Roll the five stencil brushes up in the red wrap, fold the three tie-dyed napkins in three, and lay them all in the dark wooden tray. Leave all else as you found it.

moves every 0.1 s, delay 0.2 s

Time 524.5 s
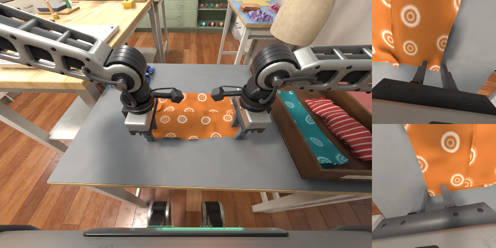C553 R538589306500600505496495600035e607526285 L473589304500600504496504400035e407507292 E500553

R500502500
R500503500 L500501500
R500503500 L500502500
R500503500499500500493 L500502500500499500493
hold
hold
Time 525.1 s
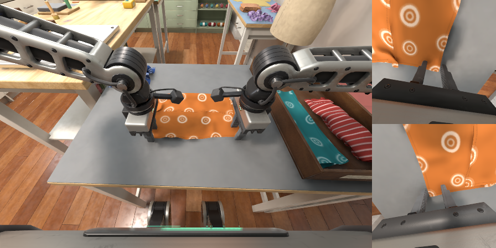C553 R538590306500600504496496600035e607527285 L473590304500600504496504400035e407507292 E500553

R500502502501500500497
L500502501
hold
L500502501500500500497
R500503501 L500502501500500500496
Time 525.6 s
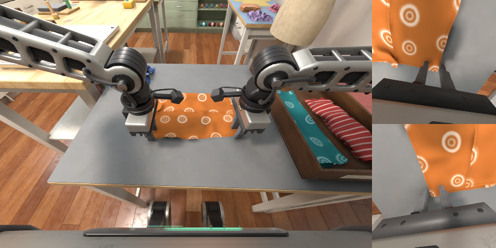C553 R538590306500600504495496600026e607527285 L473590304500600504497504400028e407507292 E500553

hold
L500503502501500500503
R500502501500500500492 L500503502501500500494
hold
R500503501 L500502501
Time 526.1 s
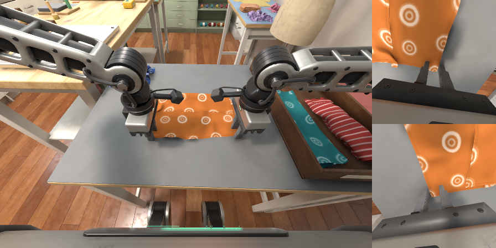C553 R538590306500600504495496600026e607527285 L473590304500600504497504400028e407507292 E500553

hold
R500503500500500500492 L500502502500500500490
L500503502500500500490
hold
hold
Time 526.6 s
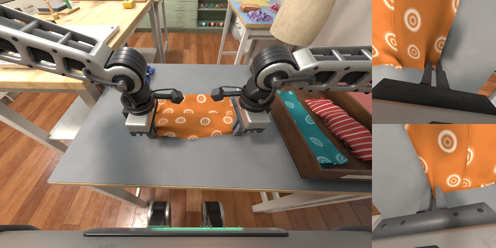C553 R538590306500600505495495600010e607527285 L473590304500600504496504400011e407507292 E500553

R501504499499500500495 L500502501500500500494
R501504499499500500495 L500502501500500500494
L499503501
hold
hold
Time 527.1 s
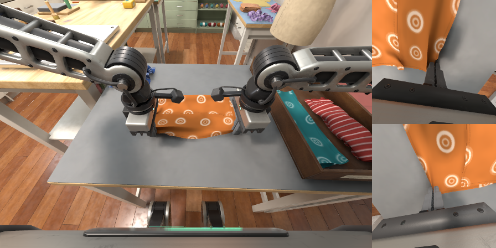C553 R538590307500600505495495600002e607527285 L473590304500600505497505400002e407507292 E500553

L499503500
hold
L499503500500500501500
hold
hold
L499502500
hold
hold
R501503499 L499503500
hold
hold
R500504499 L499502500
hold
hold
L499503500
hold
R501503499
hold
R500504499 L499502500
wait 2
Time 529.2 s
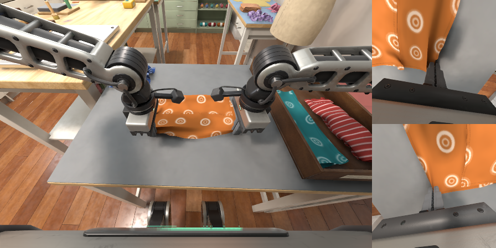C553 R538590307500600505496495600002e607527285 L473590304500600505496505400002e407507292 E500553

L499503500
hold
hold
hold
R501503499 L499502500
hold
R500504499
L499503500
hold
hold
hold
R501503499
L499502500
hold
R501504499
L499503500
hold
hold
hold
hold
L499502500
hold
hold
L499503500
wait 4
R500497500 L499496501499500500500
R500490501498500499500 L499489502499499500500
R500486504 L499485505499499500500
R500486507499500500500 L499485508
R500487510 L499486510499499500500
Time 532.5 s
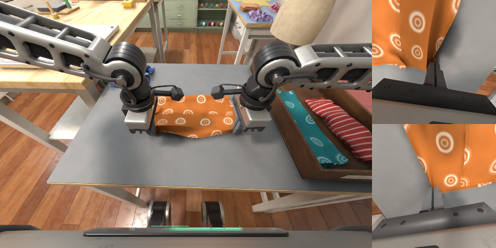C553 R538587307500600503496497600002e606525285 L473586305500600504497504400002e406506291 E500553

R499487512499501500500 L498487512498499500500
R499489514498501500500 L499489515
R499491515 L499490517499499501500
R499492516 L498492518499499501500
R499493518499500499500 L498493519
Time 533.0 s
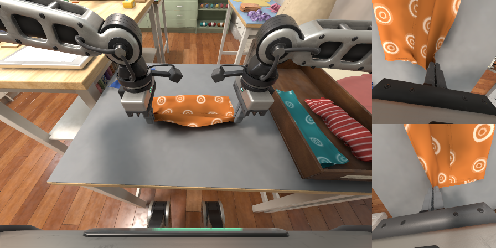C553 R537580313500600501496499600002e604523287 L472579312500600501498501400002e406505291 E500553

R499495519 L498495520499500500500
R499497520499500500500 L498497520499499500500
R499499520 L498499520499499500500
R499501519499500500500 L498501521
R499503519 L498503521499500500500e508502505
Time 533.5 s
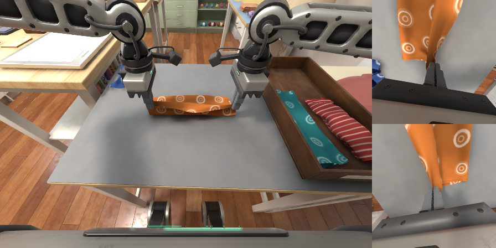C553 R536577324501600499496501600002e599522291 L471576322500600499500499400002e408506292 E500553

R499504519499501500500 L498505519499499500500
R499506517 L498506518499499500500
R499507516 L498508517
R499508514499500500500 L499509515499499501500
R499510512 L499510513
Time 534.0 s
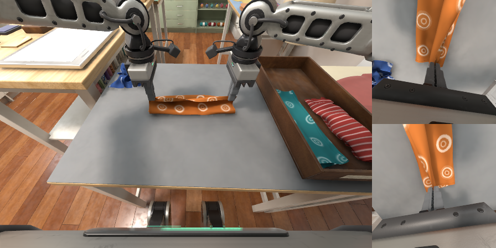C553 R536579334500600497497503600002e594524294 L470578333500600497501497400002e412509295 E500553

R500511510499500500500 L499511511
R500511508 L499512509499500500500
R500512506499500500500 L499513506499499500500
R500512503 L500513503499499500500
R500507501 L500508501
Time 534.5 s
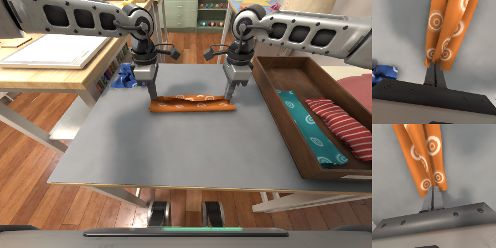C553 R535585339500600495497505600002e591527297 L470584340500600495502495400002e416513298 E500553

hold
hold
hold
hold
R500496500e498494501 L499497499
R500492499 L499493498
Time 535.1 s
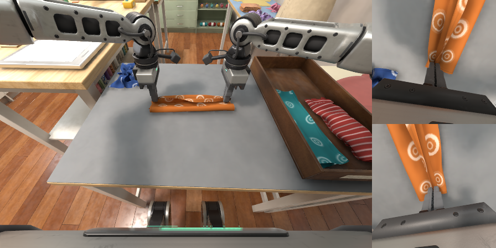C553 R535587340500600494497506600002e590528297 L470587340500600494502494400002e416514299 E500553

R500490497 L499491497
R500491496 L500490496
R500493496500501500500 L500493495
R500495495 L500495494
R500497493 L500497494
